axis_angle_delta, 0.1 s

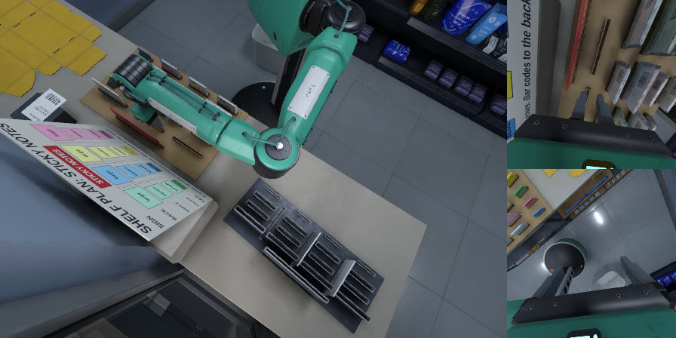R 378 -441 339, 0 0 -100, 0 -100 0, 110. L 600 143 109, -1 0 -100, -86 -51 1, 20. Base. Camera 591 595 795, -23 -24 -94, -86 51 8

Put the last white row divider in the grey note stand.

right position: 0.0 0.0 0.0
left position: 2.4 -5.0 0.0; rotation: -0.06 -0.09 -0.99 3.9
base: 0.0 0.0 0.0
